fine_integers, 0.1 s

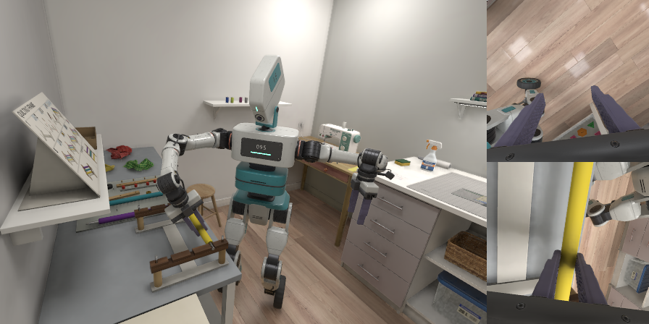R 524 -147 102, -34 32 -89, -63 62 47, 25. L 301 451 174, 0 0 -100, 97 26 0, 80. Base. Camera 1283 189 709, -91 -22 -35, -26 96 7
52428,-14668,10242,11130,-26545,-6520,2531,30071,45101,17375,-19158,-24887,30,8046,0,0,0

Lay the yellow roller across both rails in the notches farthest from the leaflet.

52419,-14673,10254,11101,-26542,-6505,4431,30071,45100,17381,-19157,-24886,31,8046,32,-6,-4
